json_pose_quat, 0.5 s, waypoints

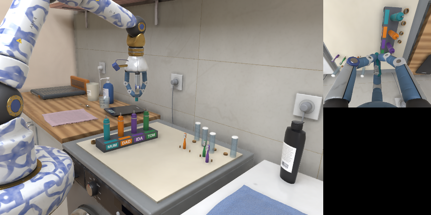R 543 118 240, 4 4 -100, 51 86 6, 4, tips 0 -9 145, 9 5 146, -9 6 146. Base. Camera -27 -634 441, 66 70 -26, 73 -68 3
{"arm": {"position": [0.543, 0.118, 0.240], "rotation": [0.016, 0.267, 0.963, 0.026], "gripper": 0.004, "thumb": [0.000, -0.009, 0.145], "index": [0.009, 0.005, 0.146], "middle": [-0.009, 0.006, 0.146]}, "base": [0.000, 0.000, 0.000]}

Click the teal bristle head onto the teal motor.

{"arm": {"position": [0.465, 0.190, 0.206], "rotation": [0.010, 0.077, 0.997, 0.028], "gripper": 0.038, "thumb": [0.000, 0.018, 0.125], "index": [-0.028, -0.014, 0.109], "middle": [0.027, -0.016, 0.109]}}
